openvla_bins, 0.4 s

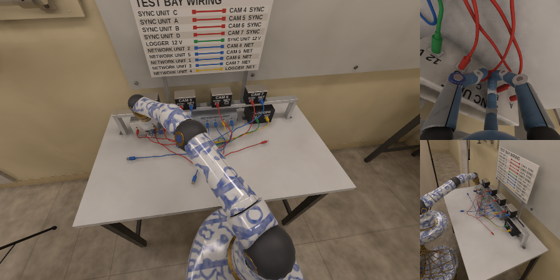R -296 -48 919, -3 38 92, -95 27 -15, 5, tips 0 -13 146, 7 7 144, -4 7 144. Base. Head -8 50. Camera 1524, 0 -64 -76

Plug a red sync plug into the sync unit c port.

128 127 128 128 128 128 27 128 128 128 128 128 128 128 128 128 128 128 128 128 128
